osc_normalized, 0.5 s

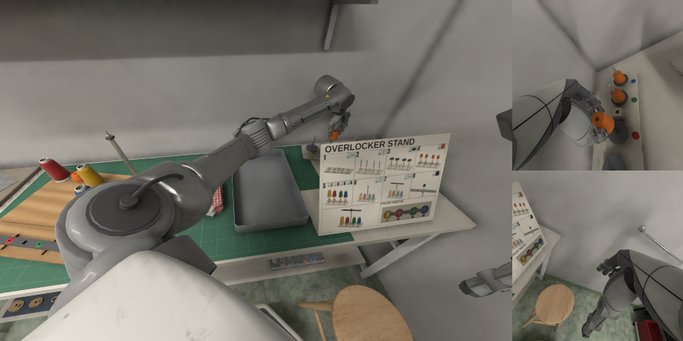R 349 -162 322, 0 0 -100, 54 -84 0, 104, tips 9 -10 133, 25 112 135, 7 113 135, -11 113 131. L 876 195 130, 1 0 -100, -92 38 -1, 29, tips 15 -26 134, 26 -71 135, 7 -71 135, -11 -46 60. Base. Camera 120 51 552, 56 45 -70, 62 -78 0

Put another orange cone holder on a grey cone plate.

[0.000, 0.000, 0.000, 0.000, 0.000, 0.000, -1.00, 0.000, 0.000, 0.000, 0.000, 0.000, 0.000, 0.000, 0.000, 0.000, 0.000, 0.000, 0.000, 0.006, 0.006, -0.283, 0.000, 0.000, 0.000, 0.73, 0.000, 0.000, 0.000, 0.000, 0.000, 0.000, 0.000, 0.000, 0.000, 0.000, 0.000, 0.000, 0.000, 0.000, 0.000]
